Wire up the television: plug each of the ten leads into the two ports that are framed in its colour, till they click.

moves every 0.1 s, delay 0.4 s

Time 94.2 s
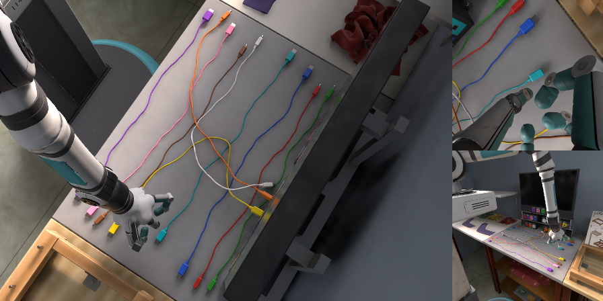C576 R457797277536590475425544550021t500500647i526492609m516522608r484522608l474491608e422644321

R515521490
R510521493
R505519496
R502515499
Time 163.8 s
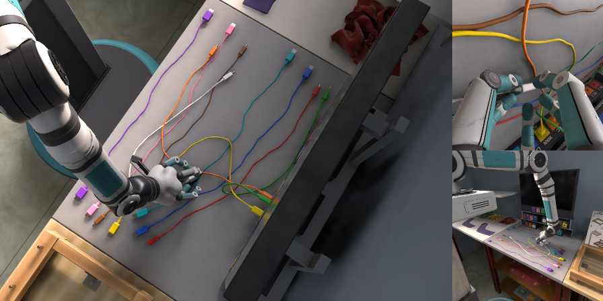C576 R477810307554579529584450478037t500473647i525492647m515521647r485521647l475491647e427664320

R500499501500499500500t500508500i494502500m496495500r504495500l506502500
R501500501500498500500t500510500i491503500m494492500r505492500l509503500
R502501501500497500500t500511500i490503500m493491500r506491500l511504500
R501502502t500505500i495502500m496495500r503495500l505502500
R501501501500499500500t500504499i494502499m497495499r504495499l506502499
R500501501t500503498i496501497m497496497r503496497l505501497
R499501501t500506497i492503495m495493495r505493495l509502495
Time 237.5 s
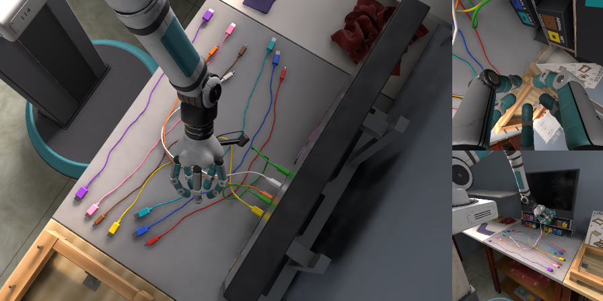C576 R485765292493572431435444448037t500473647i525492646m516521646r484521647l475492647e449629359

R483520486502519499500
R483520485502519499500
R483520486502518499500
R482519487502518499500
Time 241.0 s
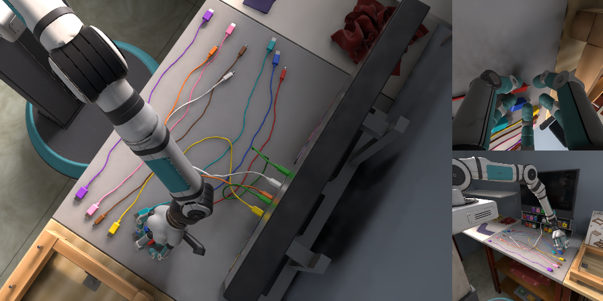C576 R453810267448579467415450515032t500477647i523493647m514519647r486519647l478493647e445679333

Ri495502500m497496500r504496500
Ri495502500m497496500r504495500
Ri495502500m496495500r504495500
Rt500500501i498501499m499499499r501498499l502499500
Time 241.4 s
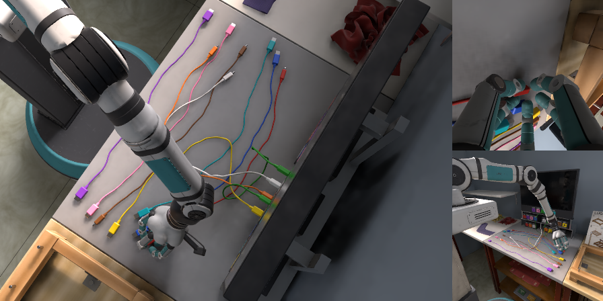C576 R453811267448579467414450515022t500480646i518494647m511515647r489515647l480495647e445679333

Rt500504499i494502496m496495496r504495496l507501497
Rt500508496i489503492m493491492r507491492l513502494
Rt500510494i488504491m492489491r508489491l515503492
Rt500505497i495503496m496495496r505496496l509499496
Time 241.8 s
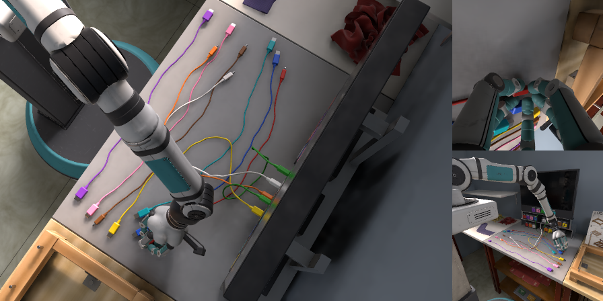C576 R453811267448579467414450515014t500480646i512496647m508510647r493510647l479495646e445679333

Rt500505498i496504498m496495497r505496497l509499496
hold
R499497501t500507497i494505497m494493495r506494495l511499495
R501490503t500511494i488507492m490488490r510489490l518501490
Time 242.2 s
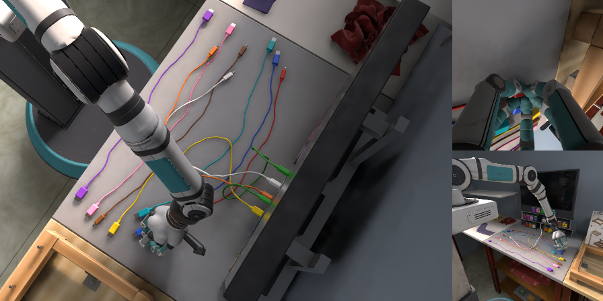C576 R453811267448579467415450515007t500483645i506495642m506507644r494505644l483498645e445679333

R503481506500499501500t500512493i487507490m490487489r511488489
R504472514500496501500t500512493m490487489l519501489
R504468523499493501500r511488489l518501490
R504470535498488502500
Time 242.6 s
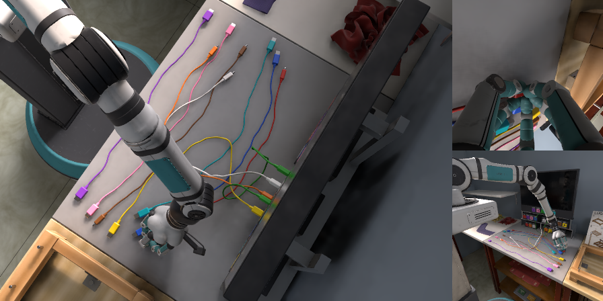C576 R453810267448579467415450515007t500483645i506495643m506507644r494505644l483498645e445678333

R502474546498485503500
R500480551498483503500
R499486551497482502500t500513493i488508491m489486488r511487489l519500489
R500491550497482502500t500514492i487508490m488485487r512486487l520501488
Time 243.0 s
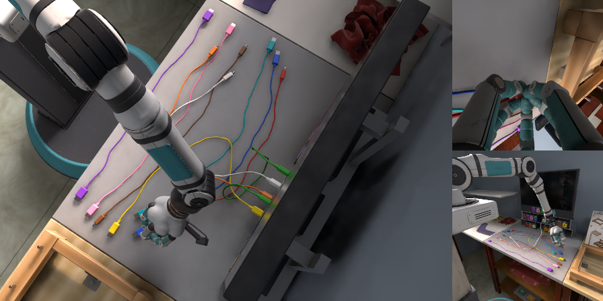C576 R455799274450578462414449508005t500483645i505495643m505506644r494505644l484500644e448661338

R502493548497482502500
R506494546497481502500
R509495544497481502500
R511496542497482502500
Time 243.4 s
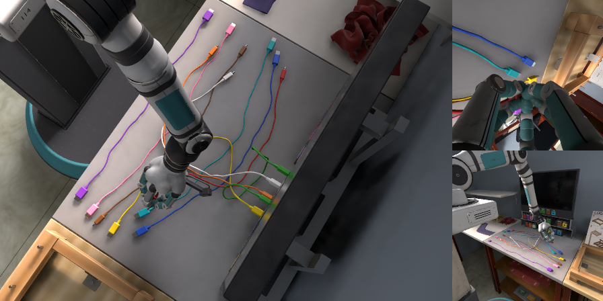C576 R456791296460574446417446488005t500483645i503495641m506506644r495504643l484500644e454647351

R513497541497482501500t500517490i486509488m486484485r513484485l522501486
R516497539496481501500t500518488i484509486m484482482r515482482l524501484
R518497537496481501500
R520498536496482500500t500518489l525502484
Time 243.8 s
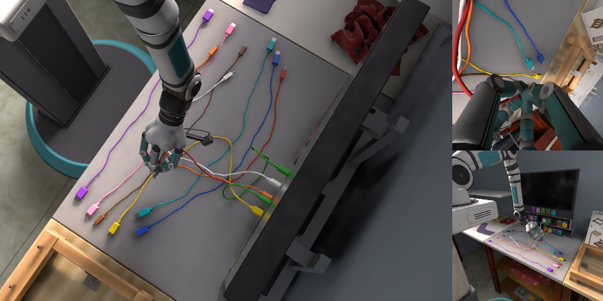C576 R460789315475570433425443468005t500483645i502495641m506505644r495504643l485500644e461644366

R522498534497482499500i485509487
R525498532497481499500
R528498530496481499500
R532497528496481499500
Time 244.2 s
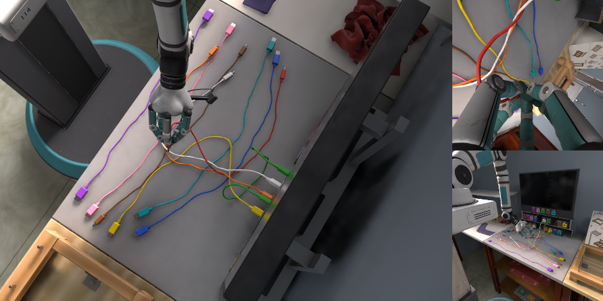C576 R468788332494566425437439452004t500484645i501495640m506505643r495504643l485500644e467645383

R536496526497481499500
R541495522497481499500
R545494518497481498500
R548495515497482498500
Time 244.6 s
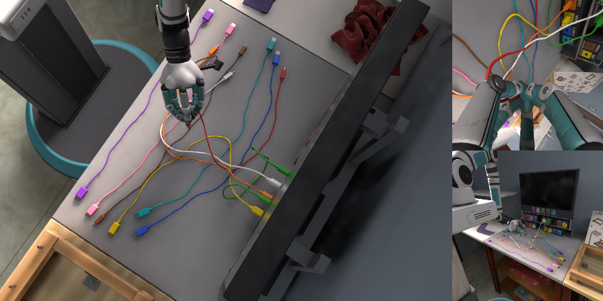C576 R481787346517561423452436440004t500484645i501495640m506505643r496504643l485501644e469647396

R551496511497483498500
R552499508498484497500
R551504505498484497500
R545517502498487498500
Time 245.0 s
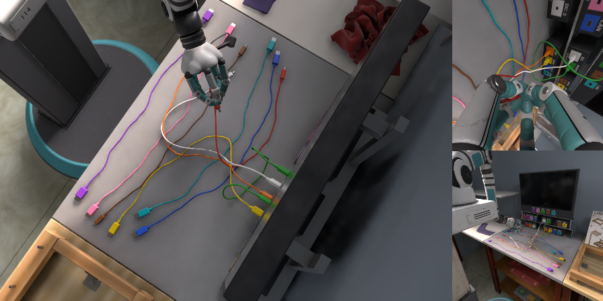C576 R500785356539557428469434432004t500484645i501495640m506505643r496504643l485501644e469648401

R540530500499489498500
R536536498499491498500
R534536495499492499500
R533528492500493499500
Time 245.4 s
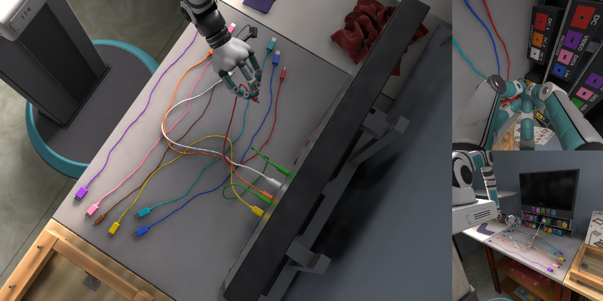C576 R524786360557552437484432429004t500484645i501495640m506505643r496504643l485501644e471655399

R531518490500495499500
R525510490500497499500
R517507492
R507504495501499500500
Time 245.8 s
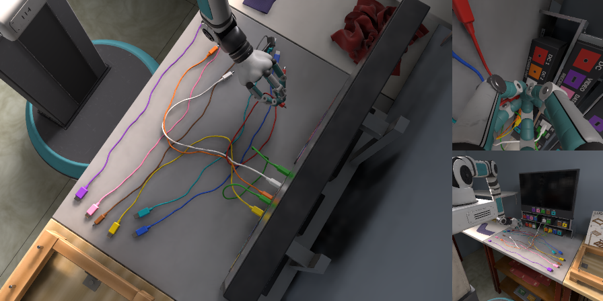C576 R540801359565550443492430429004t500484645i501495640m506505643r496504643l485501644e474672395

R501500497
hold
hold
hold
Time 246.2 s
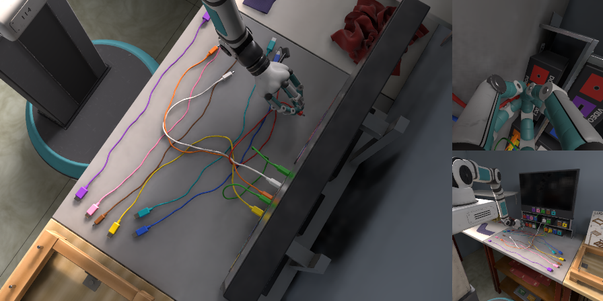C576 R551806356568549446494430429004t500484645i501495640m506505643r496504643l485501644e474679392

hold
hold
hold
hold
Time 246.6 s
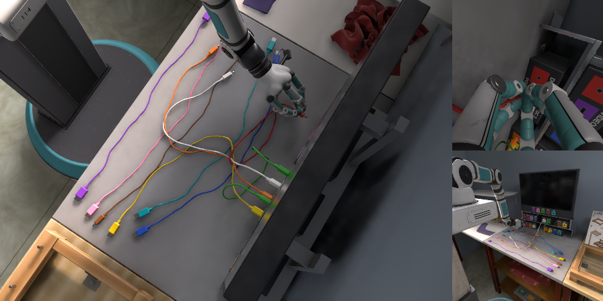C576 R551806355568550446494431428004t500484645i501495640m506505643r496504643l485501644e474679392

hold
R504498497499499499500
R509496494497498498500
R511496492497498498500
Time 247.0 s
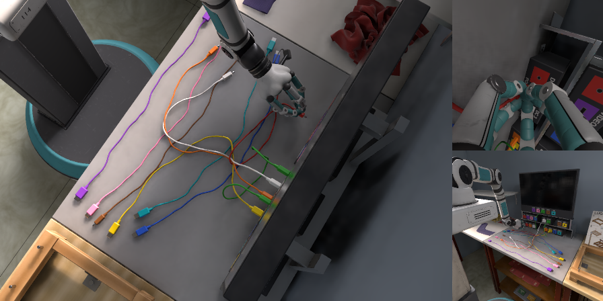C576 R551806355568550446494431428004t500484645i501495640m506505643r496504643l485501644e474679392

R511497493498498498500
R509497494
R506498495
R504498496
